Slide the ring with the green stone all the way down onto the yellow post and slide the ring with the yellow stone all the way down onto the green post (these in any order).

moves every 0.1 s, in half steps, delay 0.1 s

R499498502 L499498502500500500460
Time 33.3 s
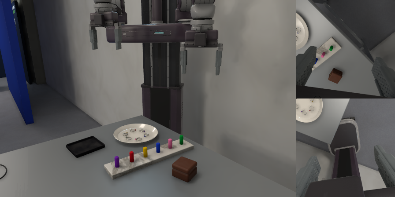C517 R456515471500600500405500532094e456400510 L539533425500600500595500469094e541414459

L488504503502494501460
L472512505504488501460
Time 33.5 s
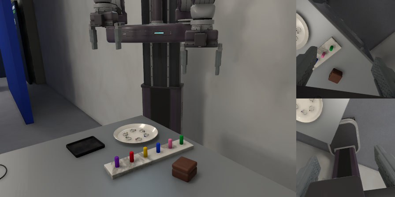C517 R456515471500600500405500532094e456400510 L537534426499600501596501472052e540415458

L455520503509480502477
L441526505513472503500
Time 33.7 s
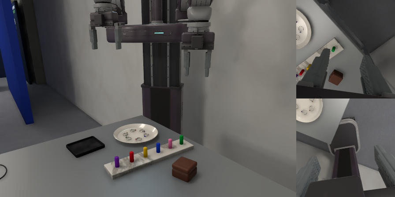C517 R456515471500600500405500532094e456400510 L533536426499600504597502478038e537417456

L435530504514470505500
L433532505512470505500
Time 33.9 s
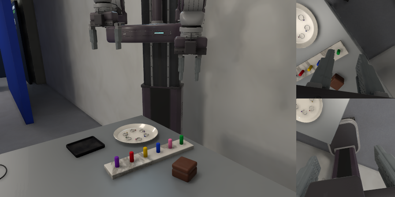C517 R456515471500600500405500532094e456400510 L526539426497600509599504489038e533421453

L436534506512468505500
L436534506514468507500
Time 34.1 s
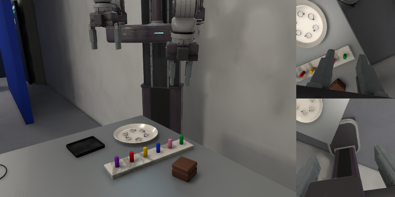C517 R456515471500600500405500532094e456400510 L519543426494599513600505502038e529426451

L435534504514470507500
L436534502512470505500
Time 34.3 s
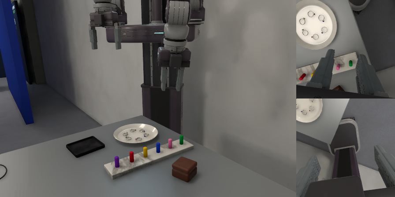C517 R456515471500600500405500532094e456400510 L511547427491598518599507514038e526431449

L439536503512468505500
L439538503514468507500
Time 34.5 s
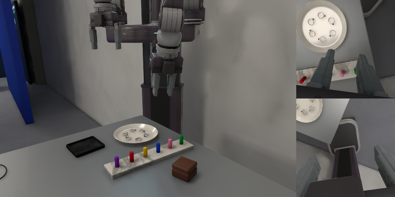C517 R456515471500600500405500532094e456400510 L503553427486596523595507529038e523436447

L439538503514468507500
L441540503512468507500
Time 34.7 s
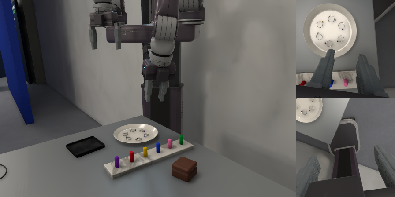C517 R456515471500600500405500532094e456400510 L496557427481595526591507541038e520442445

L443542502512468505500
L445544502512468505500
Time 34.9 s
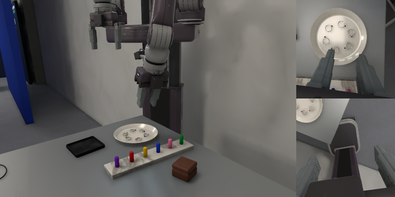C517 R456515471500600500405500532094e456400510 L490562427477593529585505552038e517448444

L446548499512468507500
L451550500512468507500
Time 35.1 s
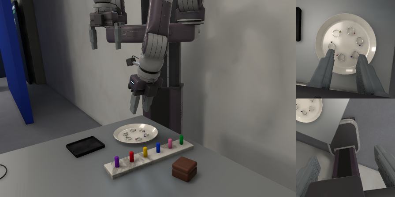C517 R456515471500600500405500532094e456400510 L485566427473591530580505559038e515455444

L457554501512468505500
L463556499512468505500
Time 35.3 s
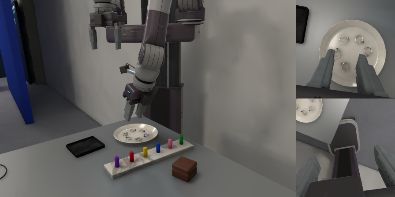C517 R456515471500600500405500532094e456400510 L479574427467589531571501571038e514463443

L473554501510474506500
L485546500505484505500
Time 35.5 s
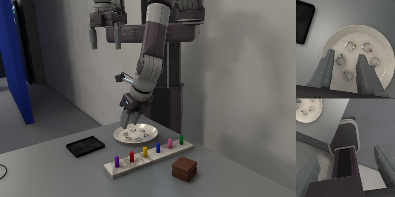C517 R456515471500600500405500532094e456400510 L477579427463587532566500576038e513471443

L494530500503492503500
L498510500500496502500
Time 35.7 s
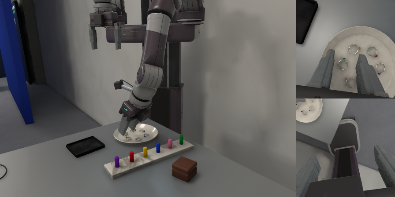C517 R456515471500600500405500532094e456400510 L476583427461586532563499578038e514475443

L500500502498498500500
hold
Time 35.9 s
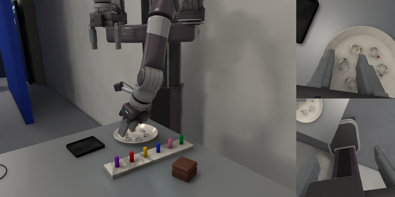C517 R456515471500600500405500532094e456400510 L476583427461587532562500578038e514475443

L500498502498500500490
L500502500
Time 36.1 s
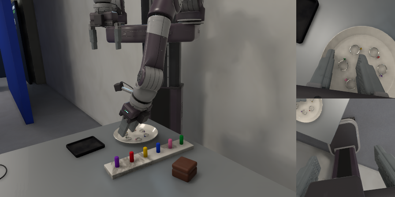C517 R456515471500600500405500532094e456400510 L476583427461587531562500578028e514475443

L502506500
L502508500
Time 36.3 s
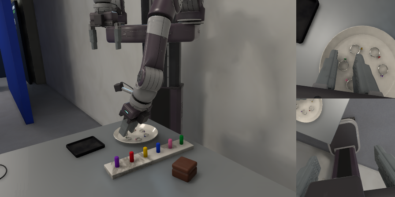C517 R456515471500600500405500532094e456400510 L476584426461587531563500578028e514476443

L502508500
L502510500
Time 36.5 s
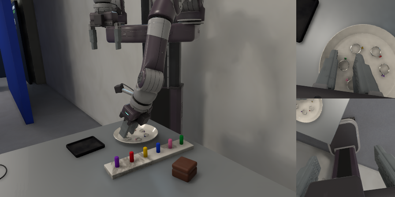C517 R456515471500600500405500532094e456400510 L476585426461587531563500578028e514477443

L500512502
L501510504
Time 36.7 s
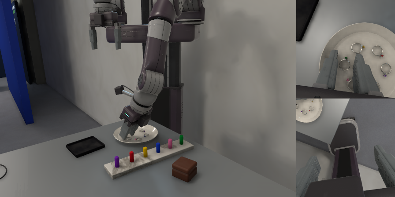C517 R456515471500600500405500532094e456400510 L476587426461587531563500578028e514479444

L500506502
L500504502
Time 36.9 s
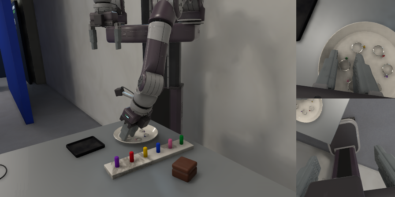C517 R456515471500600500405500532094e456400510 L476587426461587531563500578028e514480444

hold
hold
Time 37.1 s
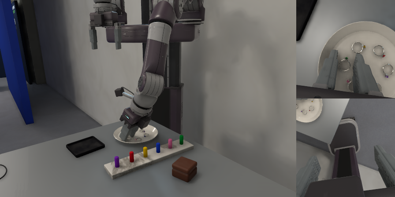C517 R456515471500600500405500532094e456400510 L476587426461587531563500578028e514480444

L500502502500500500484
hold
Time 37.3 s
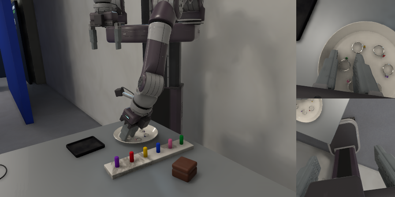C517 R456515471500600500405500532094e456400510 L476587426461587531563500578027e514480444

hold
hold
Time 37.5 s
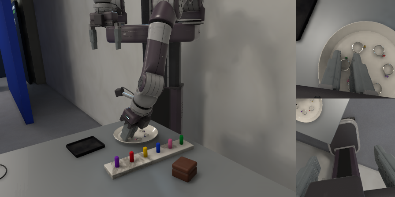C517 R456515471500600500405500532094e456400510 L476587426461587531562500578019e514480444

hold
L501502504500500500492
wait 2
L502482501500498500500
L503462495500494500500
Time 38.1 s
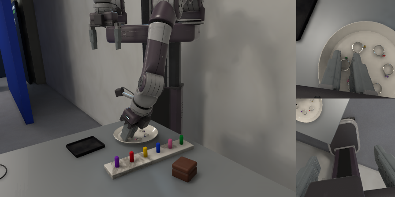C517 R456515471500600500405500532094e456400510 L476586426460587531562500579019e514479443

L508448483500484500500
L513444472500472500500
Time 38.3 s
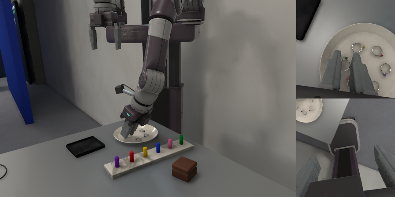C517 R456515471500600500405500532094e456400510 L477580424459587528557501582019e515473443

L519450460502468500500
L522460449502468500500
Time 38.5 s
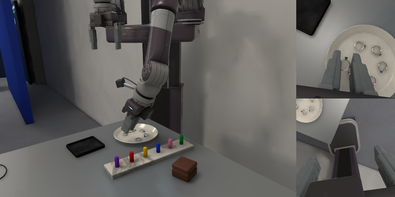C517 R456515471500600500405500532094e456400510 L478576421456587524549501587019e518467441

L525472444500468500500
L528480439500468500500
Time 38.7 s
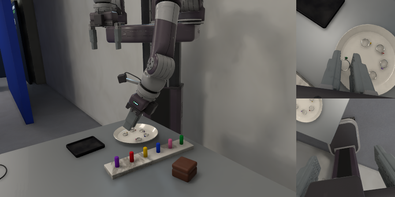C517 R456515471500600500405500532094e456400510 L482572413453586518535500594019e521465440

L530488439500468500500
L530496439498466499500
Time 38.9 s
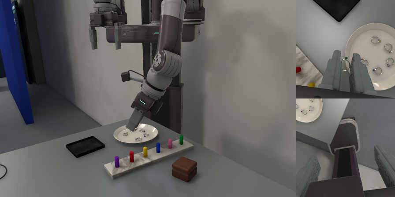C517 R456515471500600500405500532094e456400510 L484570408451586514526499597019e524465439

L528506439498466499500
L526514442498468500500
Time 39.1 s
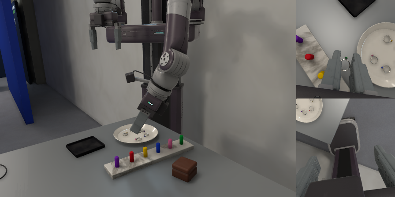C517 R456515471500600500405500532094e456400510 L488571399450587506510499600019e527467438

L519518460498478500500
L511520479500486498500
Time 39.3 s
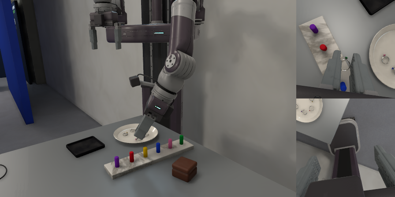C517 R456515471500600500405500532094e456400510 L490572394450586502502499600019e529471438

L504512493
L500502500498498500500
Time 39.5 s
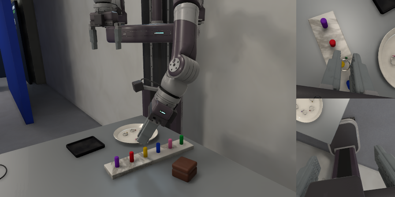C517 R456515471500600500405500532094e456400510 L491575392450587500498499600019e529473438

hold
hold
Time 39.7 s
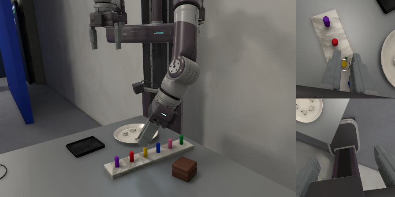C517 R456515471500600500405500532094e456400510 L491575392450587499497500600019e529473438

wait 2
L499498504
L500496506
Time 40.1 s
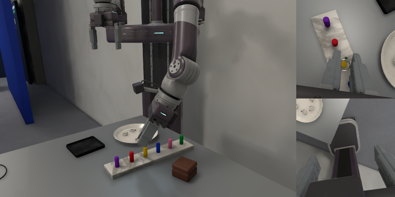C517 R456515471500600500405500532094e456400510 L491575392450587499498500600019e529473438

hold
hold
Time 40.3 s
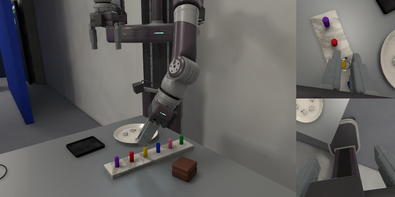C517 R456515471500600500405500532094e456400510 L491575393450587499498500600019e529472438

hold
hold
L500502500
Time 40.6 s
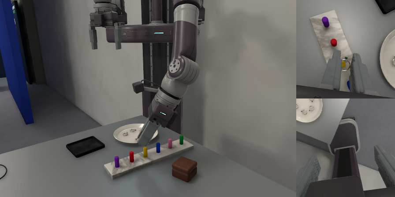C517 R456515471500600500405500532094e456400510 L491575393450587499498500600019e529472438

L500508498
L500510500
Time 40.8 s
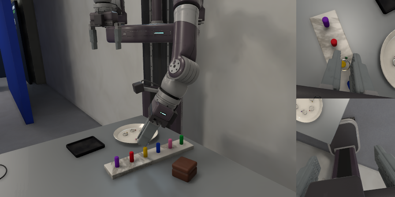C517 R456515471500600500405500532094e456400510 L491575392450587499498500600019e529474438

L500508502
L500508502
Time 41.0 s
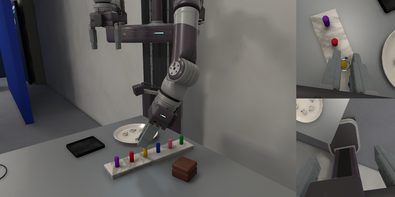C517 R456515471500600500405500532094e456400510 L491577392450587499498500600019e529475438

L499508502
L499506502
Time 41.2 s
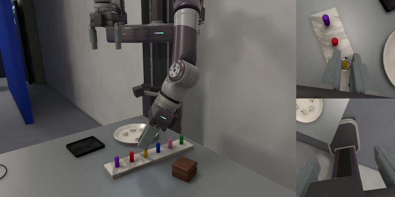C517 R456515471500600500405500532094e456400510 L491578392450587499498500600019e529477438

L500506502
L500508502
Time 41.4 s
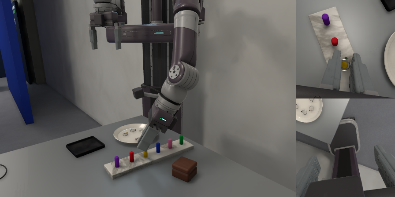C517 R456515471500600500405500532094e456400510 L491579392450587499498500600019e529478438

L500508502
L500508502
